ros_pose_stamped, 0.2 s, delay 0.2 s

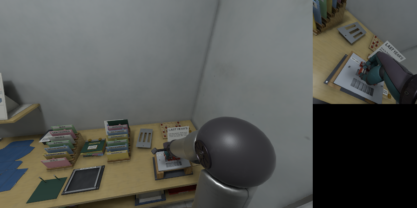R 418 52 132, -9 -1 -100, 99 6 -9, 4, tips 15 34 124, 15 62 125, 6 45 63, -10 43 56, -22 42 51. Base. Camera 31 148 784, 84 -6 -54, -7 -100 0
pose: {position: {x: 0.4176, y: 0.0525, z: 0.1320}, orientation: {x: -0.685, y: -0.727, z: 0.033, w: 0.028}}
gripper: {position: 0.0044}
thumb: {thumb_x: 0.0153, thumb_y: 0.0338, thumb_z: 0.1236}
index: {index_x: 0.0154, index_y: 0.0617, index_z: 0.1251}
middle: {middle_x: 0.0064, middle_y: 0.0447, middle_z: 0.0625}
ring: {ring_x: -0.0098, ring_y: 0.0432, ring_z: 0.0558}
little: {little_x: -0.0218, little_y: 0.0417, little_z: 0.0509}
base: {forward: 0.0000, left: 0.0000, turn_left: 0.000}

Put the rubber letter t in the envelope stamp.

pose: {position: {x: 0.4172, y: 0.0523, z: 0.1306}, orientation: {x: -0.685, y: -0.727, z: 0.033, w: 0.029}}
gripper: {position: 0.0000}
thumb: {thumb_x: 0.0162, thumb_y: 0.0449, thumb_z: 0.1200}
index: {index_x: 0.0174, index_y: 0.0489, index_z: 0.1211}
ring: {ring_x: -0.0099, ring_y: 0.0428, ring_z: 0.0557}
little: {little_x: -0.0214, little_y: 0.0416, little_z: 0.0511}
base: {forward: -0.0002, left: 0.0000, turn_left: 0.000}
